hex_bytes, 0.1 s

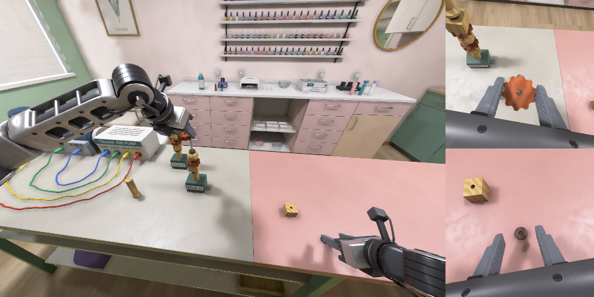R 333 474 203, -4 79 61, 100 0 7, 46. L -120 233 412, 22 79 57, 94 0 -35, 46. Base. Head 6 36. Camera 524, 0 58 81, 100 0 0

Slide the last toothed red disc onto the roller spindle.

80080080080080080094F84F7F0854800800800AC2800800800800800
